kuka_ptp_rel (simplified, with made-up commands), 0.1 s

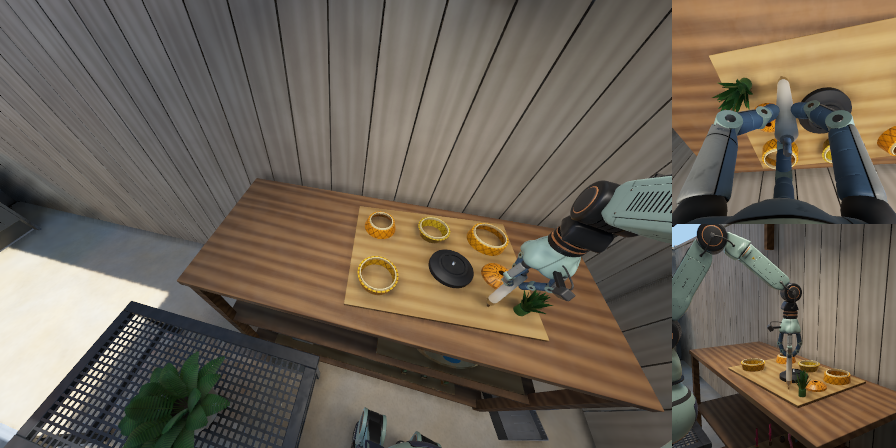R joints 11 16 106 2 52 -73, 443 -83 164, 0 0 -100, 48 88 0, 17, tips 0 -14 146, 15 9 146, -16 9 146. Torso joints 285. Base. Camera 44 238 672, 61 24 -76, 37 -93 0

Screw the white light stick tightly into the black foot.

PTP_REL {A1 -1.22, A2 -0.10, A3 -1.95, A4 -0.24, A5 2.01, A6 -7.63}
GRIP(2.4)
